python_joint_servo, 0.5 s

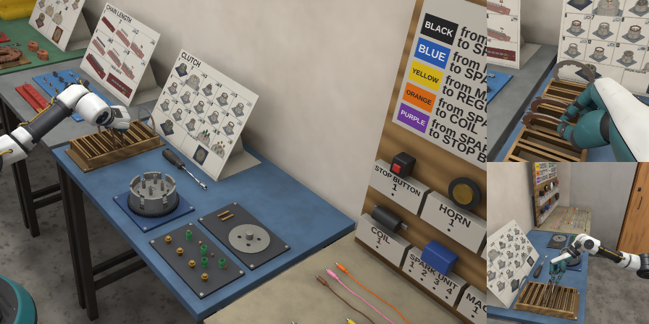R joints 20 24 94 50 -70 21, 561 -260 977, 5 60 -80, 100 -9 0, 0, tips 16 40 124, 18 53 126, 7 44 70, -10 40 62, -21 40 56. Torso joints 432. Base. Camera -190 -1542 1852, 61 56 -57, 71 -70 7
arm.servo_j([0.357, 0.423, 1.640, 0.878, -1.222, 0.358])
arm.gripper.move(0.000)
arm.move_thumb(0.016, 0.040, 0.124)
arm.move_index(0.018, 0.053, 0.126)
arm.move_middle(0.007, 0.044, 0.070)
arm.move_ring(-0.010, 0.040, 0.062)
arm.move_little(-0.021, 0.040, 0.056)
torso.move(0.432)
base.move(0.000, 0.000, 0.000)

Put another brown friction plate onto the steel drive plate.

arm.servo_j([0.363, 0.428, 1.656, 0.878, -1.238, 0.374])
arm.move_thumb(0.016, 0.049, 0.121)
arm.move_index(0.019, 0.043, 0.122)
arm.move_middle(0.007, 0.043, 0.065)
arm.move_ring(-0.010, 0.041, 0.058)
arm.move_little(-0.021, 0.040, 0.052)
